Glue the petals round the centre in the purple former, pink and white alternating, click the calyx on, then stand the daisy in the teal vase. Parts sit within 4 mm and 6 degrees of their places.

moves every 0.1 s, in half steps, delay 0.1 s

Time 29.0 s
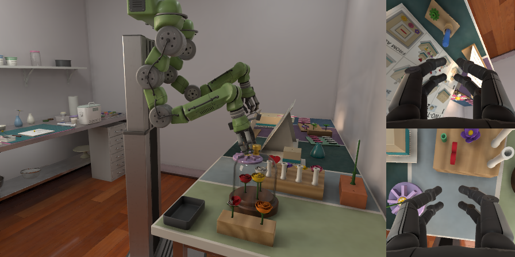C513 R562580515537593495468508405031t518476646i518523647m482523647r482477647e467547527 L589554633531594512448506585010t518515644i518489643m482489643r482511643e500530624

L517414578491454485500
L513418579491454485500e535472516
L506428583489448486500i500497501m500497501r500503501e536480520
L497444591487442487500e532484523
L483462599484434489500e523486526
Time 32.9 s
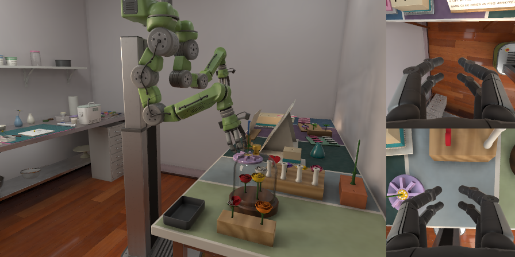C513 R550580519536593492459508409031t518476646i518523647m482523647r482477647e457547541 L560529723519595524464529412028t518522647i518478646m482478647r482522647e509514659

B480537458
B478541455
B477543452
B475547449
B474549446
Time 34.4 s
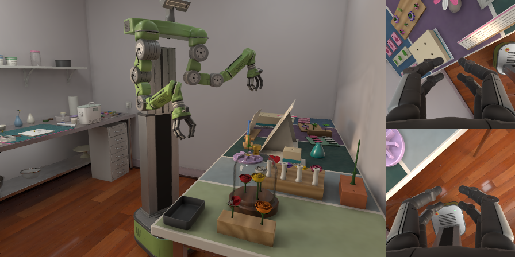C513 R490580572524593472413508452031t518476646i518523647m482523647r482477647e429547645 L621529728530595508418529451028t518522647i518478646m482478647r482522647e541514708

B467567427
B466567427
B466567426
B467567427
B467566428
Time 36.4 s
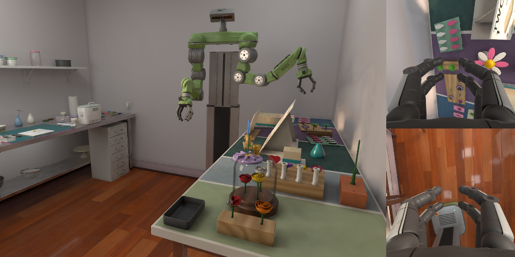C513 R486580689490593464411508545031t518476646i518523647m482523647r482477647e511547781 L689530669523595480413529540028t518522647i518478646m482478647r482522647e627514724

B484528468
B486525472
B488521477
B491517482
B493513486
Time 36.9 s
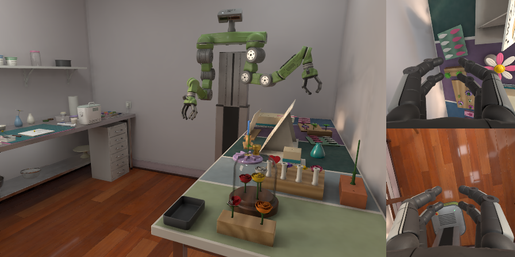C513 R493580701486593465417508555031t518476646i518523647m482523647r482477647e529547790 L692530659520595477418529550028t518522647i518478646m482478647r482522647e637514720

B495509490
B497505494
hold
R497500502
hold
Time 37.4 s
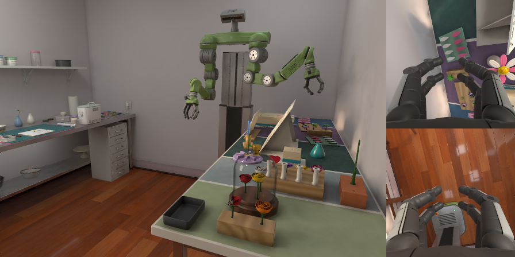C513 R495580705485593466419508558031t518476646i518523647m482523647r482477647e534547793 L693530656520595477420529553028t518522647i518478646m482478647r482522647e640514719

hold
hold
L505508501501492502500t500498500i500501500m500502500r500498500
L512520500499482503500t500496499i500504499m500505499r500495499
L521540496499466505500t500489496i500515495m500515495r500485495
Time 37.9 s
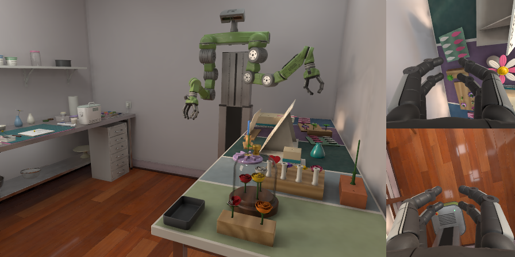C513 R495580705485593466419508558031t518476646i518523647m482523647r482477647e534547792 L693531655520596478418528549026t518521647i518479646m482479647r482521647e640515718

L530558496498450508500t500501500i500500501m500499500r500501500
L544578495496432512500t500504501m500496501r500504501
L552594494494418513500
L558604495491410512500m500497501r500503501
Re500498500 L558606500488408512500i500499500e523530488
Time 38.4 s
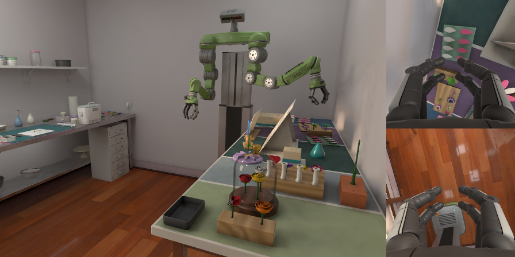C513 R495580705485593466419508558031t518476646i518523647m482523647r482477647e534547792 L703548654520597486402520502024t518520646i518481647m482481646r482519646e643518716

L558606503486408508500
L557606505485408507500
L554604507483410503500
L549598508484414500500
L540586508485424498500
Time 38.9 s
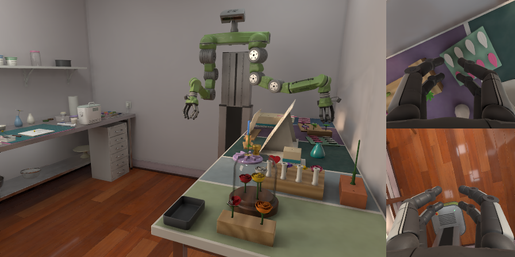C513 R495580705485593466419508558031t518476646i518523647m482523647r482477647e534546793 L719578654520598492434508425025t518521646i518480647m482480646r482520646e651524712

L533568508488438496500
L521548508491458496500
L512528504493474497500
hold
L499500503
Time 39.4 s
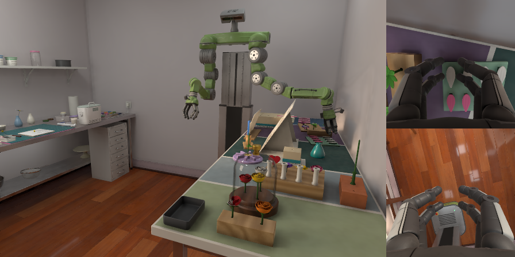C513 R495580705485593466419508558031t518476646i518523647m482523647r482477647e534546793 L727595656525597495478500402025t518521646i518480647m482480646r482520646e654527711

hold
hold
L498504501
L498512501
L498520501
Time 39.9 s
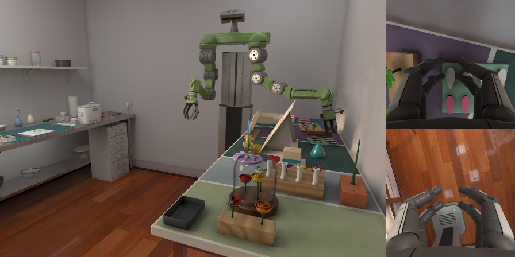C513 R495580705485593466419508558031t518476646i518523647m482523647r482477647e534546793 L727595656525597495479500402025t518521646i518480647m482480646r482520646e654527711

L499522503
L499518503
L499510503
L498502501499498498500
hold
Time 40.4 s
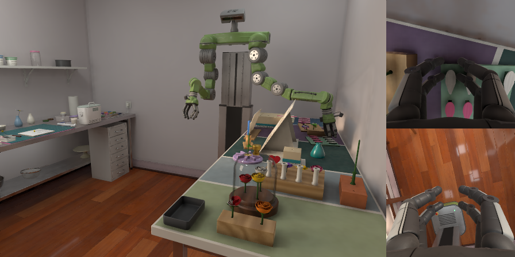C513 R495580705485593466419508558031t518476646i518523647m482523647r482477647e534546793 L727601656525597495479500402025t518521646i518480647m482480646r482520646e654528711

hold
L499498503
Lt500496500i500504500m500504500r500496500
hold
Lt500499500i500502499m500501500r500499500
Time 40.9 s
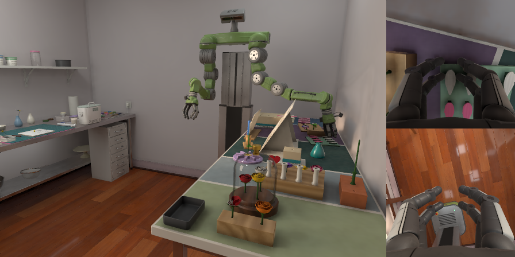C513 R495580705485593466419508558031t518476646i518523647m482523647r482477647e534546793 L727601656526596495480500402021t518519646i518481647m482481647r482518647e654529711

Li500502499m500502499r500498499
Lt500501500
Lt500498500i500502500m500503499r500497499
Lt500498500i500502500
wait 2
L499492503
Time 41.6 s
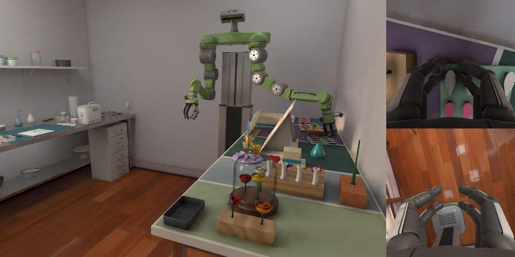C513 R495580705485593466419508558031t518476646i518523647m482523647r482477647e534546793 L727601656526596495480500402016t518517646i518485646m482482646r482518646e654529711

L499486503
L499480503
L497476502500502500500
L488466507500506500500
L480452510500508500500
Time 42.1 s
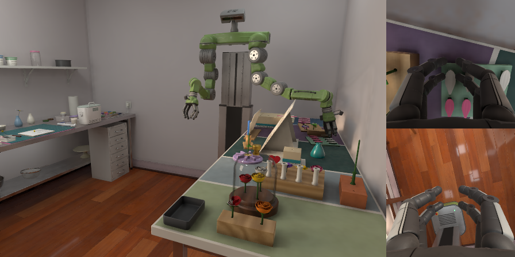C513 R495580705485593466419508558031t518476646i518523647m482523647r482477647e534546793 L726597656526596494479500402015t518517646i518485646m482482646r482518646e654528711

L469436514500514500500
L459422518500518500500e467500527
L450410521499522498500e463502532
L445400524499526498500
L443396525500528500500
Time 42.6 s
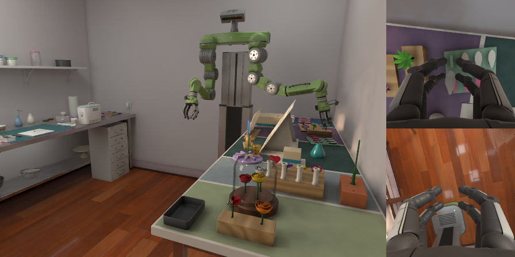C513 R495580705485593466419508558031t518476646i518523647m482523647r482477647e534546793 L717579659526596490465500406015t518517646i518485646m482482646r482518646e645528718

L442396524500526500500
L442396524500526500500
L443396525500526500500
L445396524500526500500e483470515
L446402523500526500500e491478508
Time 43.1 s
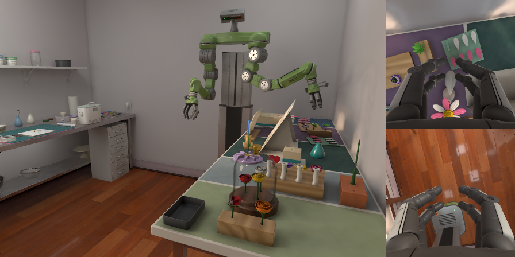C513 R495580705485593466419508558031t518476646i518523647m482523647r482477647e534546793 L702551665525595482443500418015t518516646i518485646m482482646r482518646e636522726

L453416519500522500500e495480503
Re500500500 L463432516501518502500e497476502
L474454511501512502500e500480500
L485472507501508502500
L493488504
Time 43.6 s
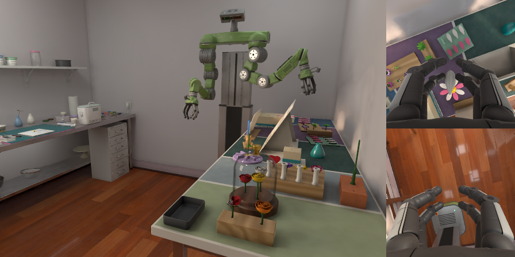C513 R495580705485593466419508558031t518476646i518523647m482523647r482477647e534546793 L690531669522595478429500429015t518516646i518485646m482482646r482518646e634517728

hold
hold
hold
hold
B502499500
B504498500
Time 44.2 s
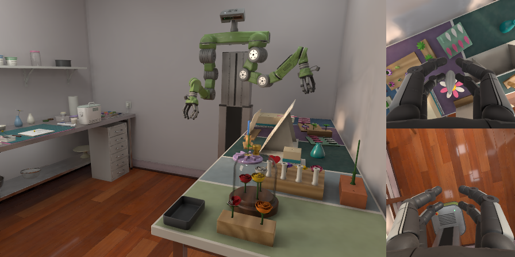C513 R495580705485593466419508558031t518476646i518523647m482523647r482477647e534546793 L690529669521595478428500431015t518516646i518485646m482482646r482518646e634515728

L498498501 B505497500
B506497500
B507496500
B508496500
B509496501
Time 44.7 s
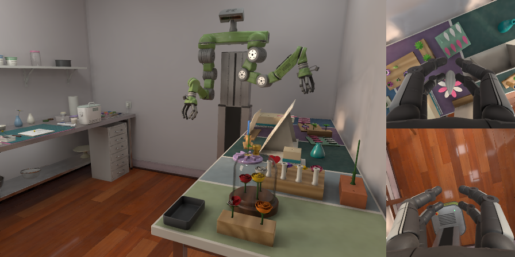C513 R492580703485593466419508558031t518476646i518523647m482523647r482477647e532546791 L687529667521595478428500431015t518516646i518485646m482482646r482518646e631515726

B509496501
B509495500
B509495500
B509495500
B508496500
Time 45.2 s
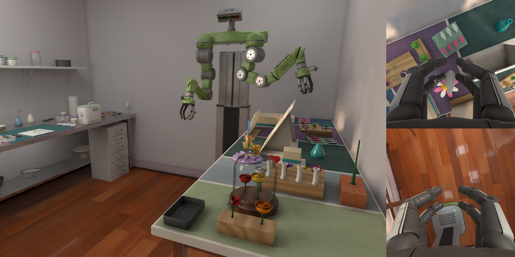C513 R488580699485593466419508557031t518476646i518523647m482523647r482477647e527546787 L683529664521595478428500431015t518516646i518485646m482482646r482518646e627515722

B507496500
B506496501
B506497501
B505498500
hold
